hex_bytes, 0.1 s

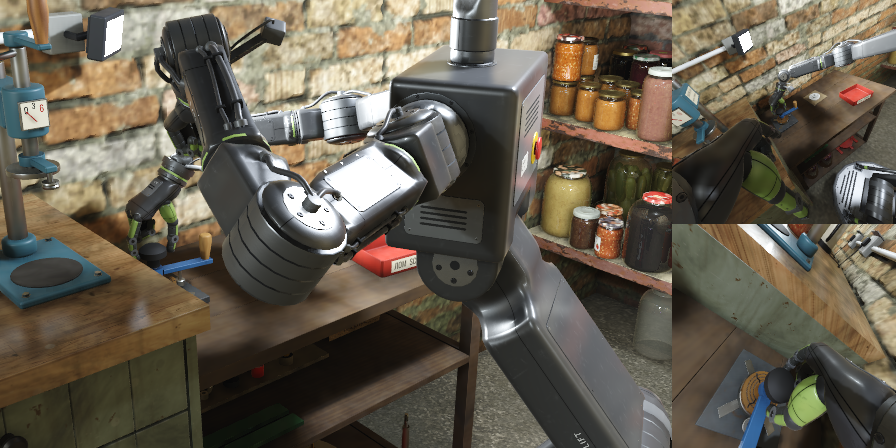R -345 642 1474, 0 100 1, -80 0 -59, 35, tips 16 13 124, 15 82 125, 6 44 66, -9 41 58, -21 40 53. L -138 341 1062, 28 95 17, 49 1 -87, 72, tips 15 12 123, 15 -106 124, 6 -44 74, -10 -40 66, -21 -39 60. Base. Camera 750, 0 37 93, 100 -1 0

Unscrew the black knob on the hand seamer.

80F8028007FF80E9B49BB800800800800800800800800800800800800800800800800800800800800800404800800800800800800800800800800800800800800800800800800
